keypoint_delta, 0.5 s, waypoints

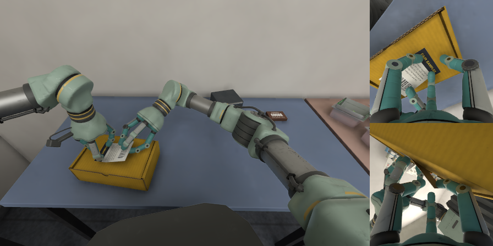R -183 415 336, -63 39 -67, 74 4 -67, 26, tips 0 -22 147, 17 9 145, -19 11 147. L -275 434 339, -7 100 4, -99 -8 15, 41, tips 0 28 146, 25 -14 146, -25 -14 146. Base. Camera 524, 0 68 73, 100 0 0

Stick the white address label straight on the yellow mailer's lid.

R507504501494498506507499494t500500501i511507502m499500500 L500505500494498501502500499t500500500i500498501m499499502 B500500500
